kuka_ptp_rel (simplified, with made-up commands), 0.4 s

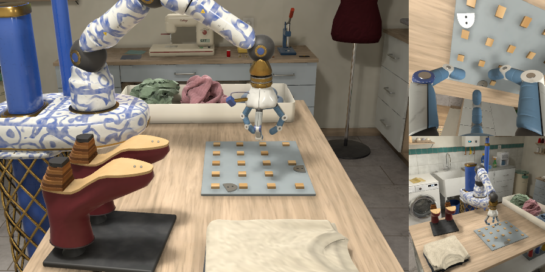R joints 35 48 25 81 -21 54 -82, 585 -181 147, 3 2 -100, 25 97 2, 45, tips 0 -31 133, 26 15 132, -27 15 132. Torso joints 591. Base. Camera 463 -1462 637, -3 93 -36, 100 3 -2

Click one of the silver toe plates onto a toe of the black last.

PTP_REL {A1 -11.10, A2 17.55, A3 -0.52, A4 -25.25, A5 -2.76, A6 6.73, A7 -2.83}
GRIP(45.6)
